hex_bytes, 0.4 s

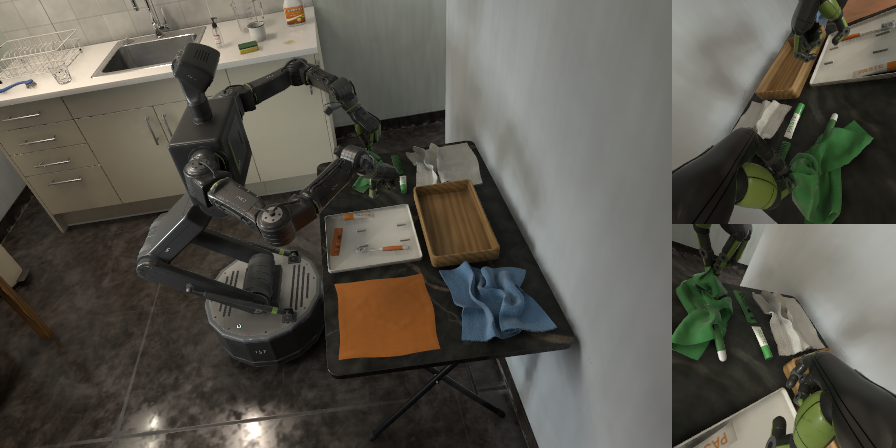R 16 940 1180, 0 100 0, 77 0 64, 24, tips 17 20 106, 17 74 108, 7 43 74, -10 40 66, -21 39 59. L -20 935 1448, -1 100 1, -79 -1 61, 0, tips 15 -43 124, 17 -57 127, 4 -42 123, -12 -47 122, -28 -49 109. Base. Camera 1029, -10 66 74, 99 15 0

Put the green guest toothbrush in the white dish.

90A8728347BA8AF972D077FF8377FE8017C7804800800800800800800800800800800800800800800800FFF800800800800800800800800800800800800800800800800800800
